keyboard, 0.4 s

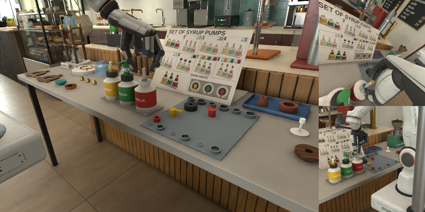R -66 172 730, 4 100 1, 100 -4 0, 43, tips 21 35 176, 33 99 178, 9 99 178, -14 56 92, -30 55 84. Base. Camera 338, -2 41 91, 100 4 0

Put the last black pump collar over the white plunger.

> d31 r31 s5 q9 z14 thumb 0 -2 0 index 0 2 0 middle 0 2 0 ring 0 1 2
